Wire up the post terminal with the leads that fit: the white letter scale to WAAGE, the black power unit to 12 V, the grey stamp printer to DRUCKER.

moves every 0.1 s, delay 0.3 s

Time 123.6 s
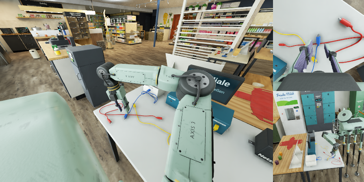C536 R480609347525597493407526527037e546548312

hold
R502506500500500500482
R504511500
R503514500
R501512500
R500509500
R500507501
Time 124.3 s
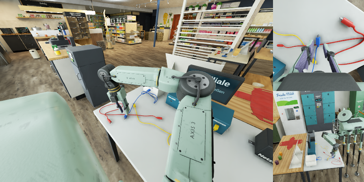C536 R481612347525597493407526527025e547549312

R500505501
R500503500
R501502499
R502503499
R504503499
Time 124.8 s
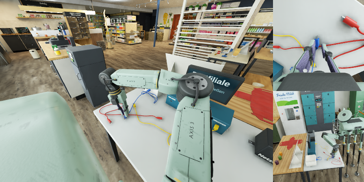C536 R481616347525597493407526527019e547551313

R505503498
R506503498
R504503498
R503503499
R502504499
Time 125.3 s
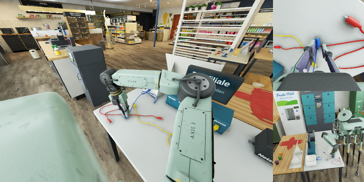C536 R482616347525597493407526527019e548551313

R501505500
R501504500
R501504500500500500496
hold
hold
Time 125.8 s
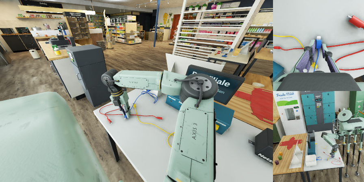C536 R484617347525597493407526527019e550551312

R501503499499500500495
R502503499500500501500
R503504499501500506500
R504504499503500512500
R505504498504500516500
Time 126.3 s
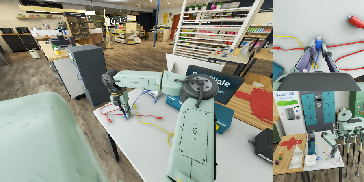C536 R484617347524597493407525527017e550551312

R506503498505500517500
R504502499503500511500
hold
R500501500500500500508
R500501500500500500490
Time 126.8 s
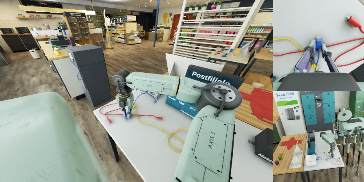C536 R485618346501600500404501528016e564555305

hold
hold
hold
hold
hold
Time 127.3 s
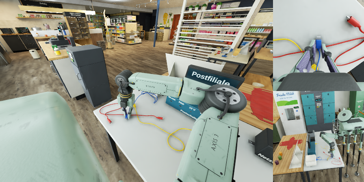C536 R486618346499600500404499528015e566557304

R499497500
R499492500
R500485500
R500480500
R500483500
R500487500
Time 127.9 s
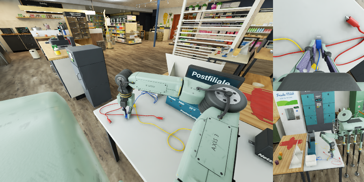C536 R485617346499600500404499528015e566556304

hold
R500498500
R500500500
hold
hold
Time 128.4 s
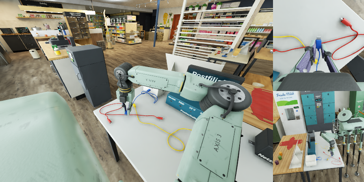C536 R486609346499600500404499528015e565553303

R503496500500495500500
R506492501500489500500
R512485502500480500500
R518478503500471500500
R523472503500463500500
R526470503500458499500e510508495
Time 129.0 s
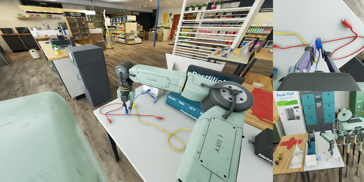C536 R487607346499600500402499518015e566553302

R530474504500455499500
R533480505499455499500e512503490
R537487506499455499500e515499484
R540493506500455499500e516497481
R542498506500455500500e518502480
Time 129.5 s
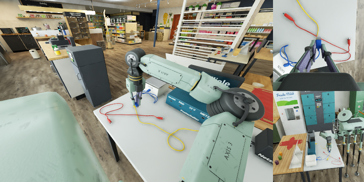C536 R500594348499600500413499451015e572556299

R542501506500455500500e517501479
R541505506500454499500e516502480
R539509505501455499500e514500480
R536516505500455500500e514507484
R534522505500456500500e513506483
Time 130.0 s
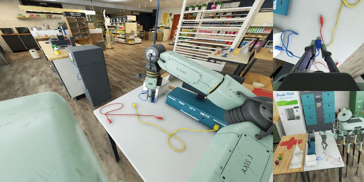C536 R521591351499600500475499403015e580556289

R530526506500459500500e512511487
R528526506501463499500
R526523509500471499500e508515495
R523518512500480500500e503501495
R519511513500490500500e500495497
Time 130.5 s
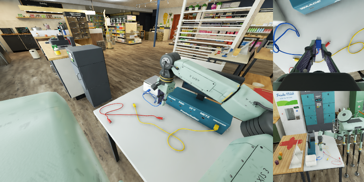C536 R539601354499600500549500413015e587559281

R516507512
R510504510
R506503507
R503501503
hold
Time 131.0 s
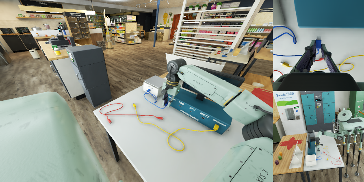C536 R549609360500600500569500428015e589562280

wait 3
R500500500500499500500
R500500501500499499500
R501500502500499498500
R502500503499499497500
R503500504499499497500
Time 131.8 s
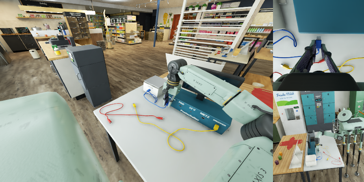C536 R550609361500600500569500428015e589563280

R504500504499498497500
R504500504500498497500
R504499504500499498500
R504499504
R505500504
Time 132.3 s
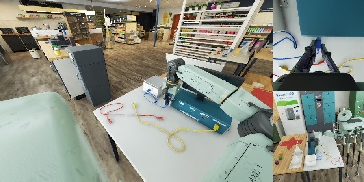C536 R552609362504600499571496429015e587562282

R504501504
R505500505
R506501506
R507501507
R507501507
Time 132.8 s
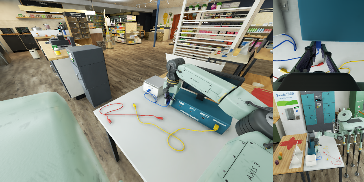C536 R553609364506600499571495430015e586562284

R508501508
R508501508
R509501509
R501501501501500499500
hold
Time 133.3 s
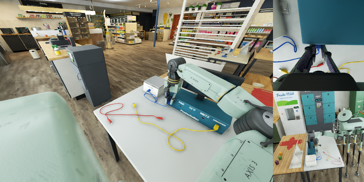C536 R555609366505600497571495430015e586562285

hold
R501501501
hold
hold
R501501500502500499500
